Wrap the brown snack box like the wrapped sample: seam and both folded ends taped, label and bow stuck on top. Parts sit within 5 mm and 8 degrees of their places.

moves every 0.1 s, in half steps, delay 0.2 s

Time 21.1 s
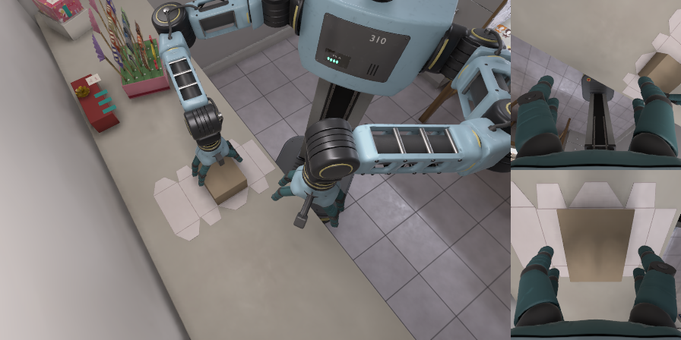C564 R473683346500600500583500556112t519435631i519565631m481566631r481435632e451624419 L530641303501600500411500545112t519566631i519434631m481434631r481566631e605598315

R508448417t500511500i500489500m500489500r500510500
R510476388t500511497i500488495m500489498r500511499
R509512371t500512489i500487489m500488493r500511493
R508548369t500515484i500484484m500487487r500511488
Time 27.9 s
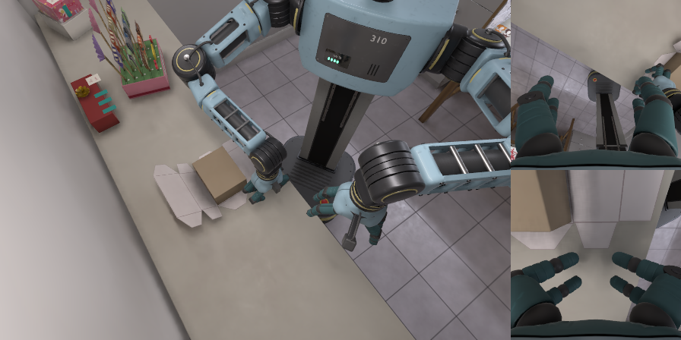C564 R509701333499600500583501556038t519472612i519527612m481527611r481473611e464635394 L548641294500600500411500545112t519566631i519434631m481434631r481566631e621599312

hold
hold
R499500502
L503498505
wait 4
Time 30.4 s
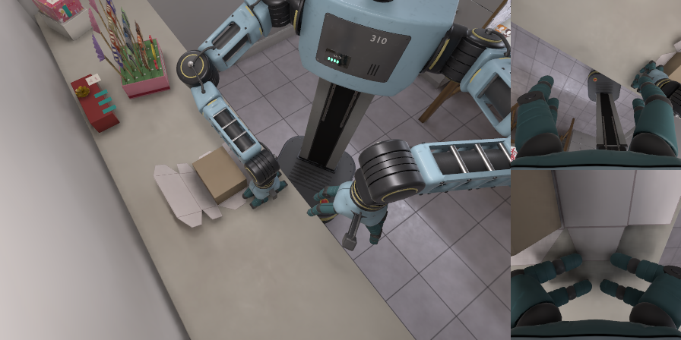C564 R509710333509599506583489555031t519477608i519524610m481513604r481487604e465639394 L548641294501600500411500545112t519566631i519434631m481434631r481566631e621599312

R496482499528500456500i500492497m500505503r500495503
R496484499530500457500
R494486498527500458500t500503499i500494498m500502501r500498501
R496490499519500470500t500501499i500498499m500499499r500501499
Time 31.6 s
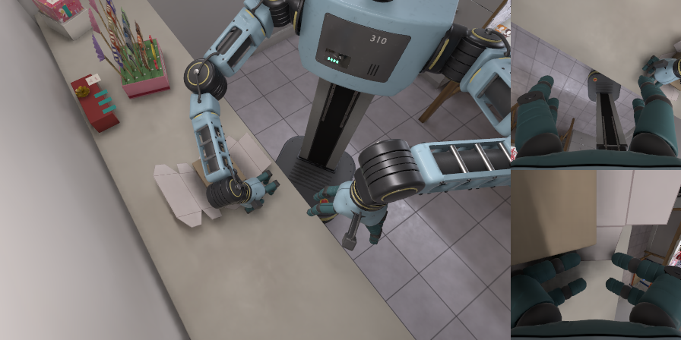C564 R509704333547583531569444546036t519474611i519526611m481522608r481478608e470642390 L548641294501600500411500545112t519566631i519434631m481434631r481566631e621599312

R526432526473500542500
R547442558459500559500
R554458579455500566500r500499500
R546478591453500567500
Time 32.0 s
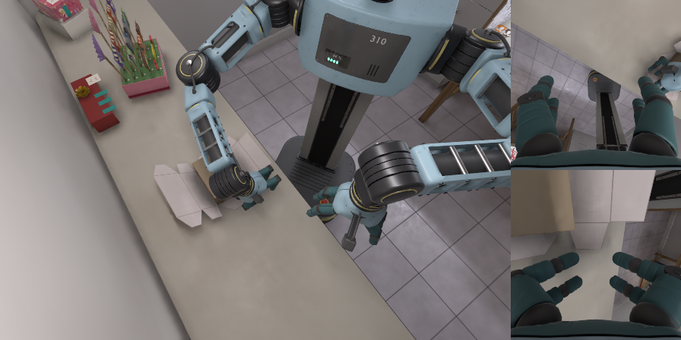C564 R508695333534591524576458550038t519473612i519527612m481527611r481474612e466637391 L548641294501600500411500545112t519566631i519434631m481434631r481566631e621599312

R532500595455498566500
R506528592459498559500
R481546584465500548500
R460548565476500532500
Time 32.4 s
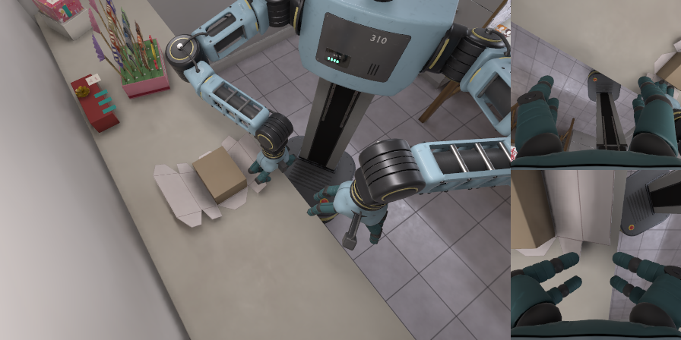C564 R514692346497600499583504556038t519473612i519527612m481527612r481473612e460631398 L548641294500600500411500545112t519566631i519434631m481434631r481566631e621599312

R445536544486500519500
R438510519496500507500
R435482501
R435456493502500499500
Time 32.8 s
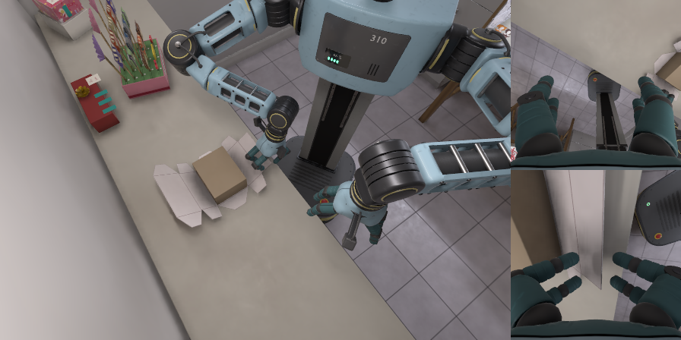C564 R507699356478596485580526554038t519473612i519527612m481527612r481473612e457633405 L548641294500600500411500545112t519566631i519434631m481434631r481566631e621599312

R434438491
R430434490
R425438486
R423450479
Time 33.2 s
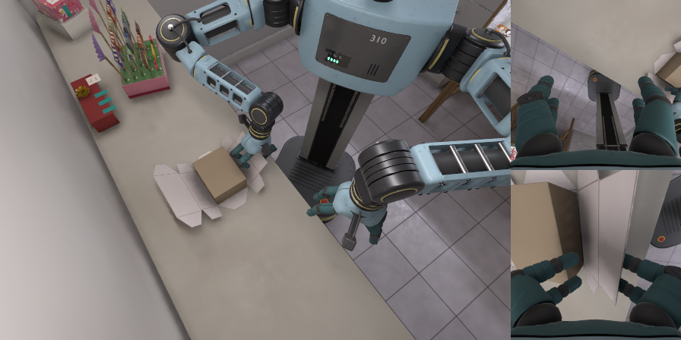C564 R496692355479597486580525554038t519473612i519527612m481527612r481473612e453628413 L548641294500600500411500545112t519566631i519434631m481434631r481566631e621599312

R422464475500500500500
R429480471504500495500e495480517
R438496471507500490500
R450512472507500490500
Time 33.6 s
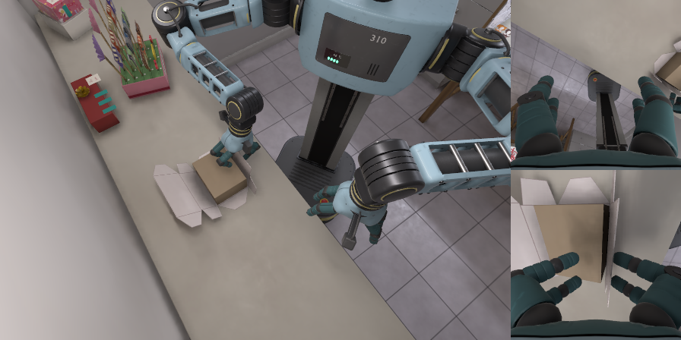C564 R483685352479597486580525554038t519473612i519527612m481527612r481473612e451624421 L548641294501600500411500545112t519566631i519434631m481434631r481566631e621599312

R459524475
R470536481
R479540487
R487532494
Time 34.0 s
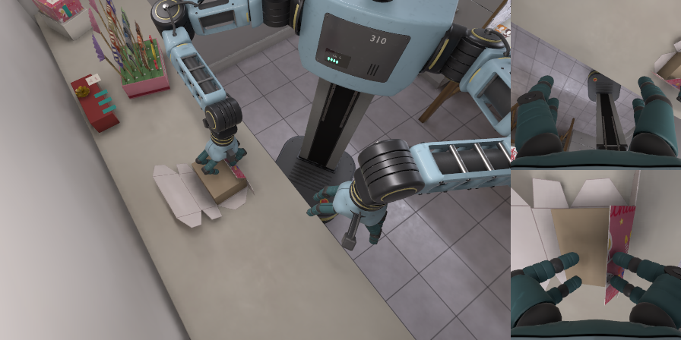C564 R475687347485598490582518555038t519473612i519527612m481527612r481473612e450622421 L548641294501600500411500545112t519566631i519434631m481434631r481566631e621599312

R493512496
R491474495
R488446492
R490446493
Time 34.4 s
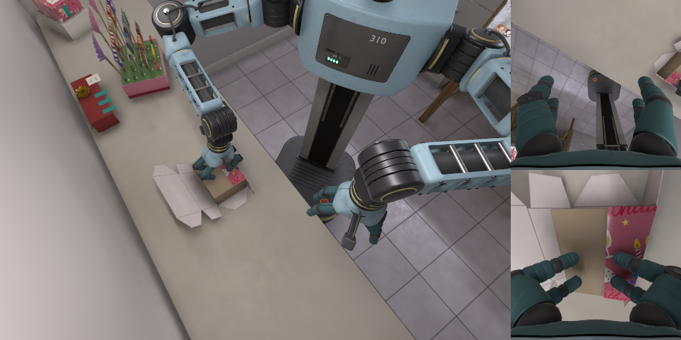C564 R472691346485598490582518555038t519473612i519527612m481527612r481473612e451624420 L548641294501600500411500545112t519566631i519434631m481434631r481566631e621599312

R495466496
hold
hold
hold
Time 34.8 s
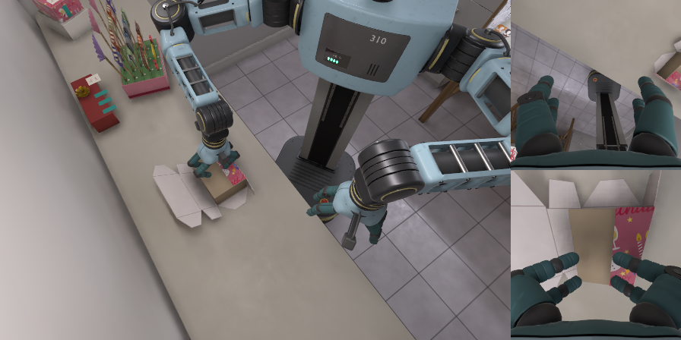C564 R471684344485598490582519555038t519473612i519527612m481527612r481473612e451622421 L548641294501600500411500545112t519566631i519434631m481434631r481566631e621599312

hold
R474494511502508494500
R443490523504514487500
R406484535506522479500
R385480543510528474500
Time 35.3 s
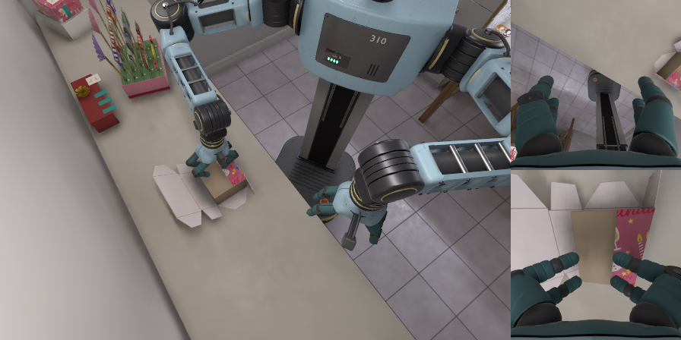C564 R469684345486599490583517553038t519473612i519527612m481527612r481473612e450622421 L548641294501600500411500545112t519566631i519434631m481434631r481566631e621599312

R373478548513532470500
R371478549515532471500
R382480544514528475500
R401482537512524481500
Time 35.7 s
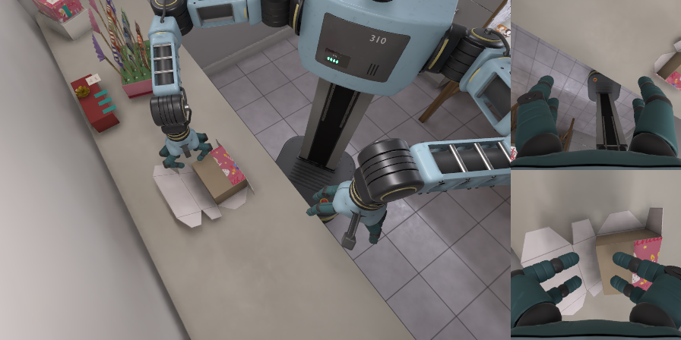C564 R450681352500600497592501540038t519473612i519527612m481527612r481473612e450621429 L548641294501600500411500545112t519566631i519434631m481434631r481566631e621599312

R438488527508516488500e499494489
Re500494494
R492496506
hold
